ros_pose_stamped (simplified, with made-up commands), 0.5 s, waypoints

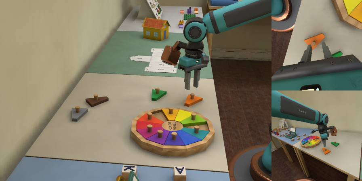R 447 99 78, -1 1 -100, 53 85 1, 34. Camera 117 1372 632, 37 -83 -41, -91 -41 0
pose: {position: {x: 0.4466, y: 0.0989, z: 0.0781}, orientation: {x: -0.274, y: -0.962, z: -0.004, w: 0.004}}
gripper: {position: 0.0339}

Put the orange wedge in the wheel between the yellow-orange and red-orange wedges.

pose: {position: {x: 0.4452, y: 0.0842, z: 0.0294}, orientation: {x: -0.275, y: -0.961, z: 0.000, w: 0.002}}
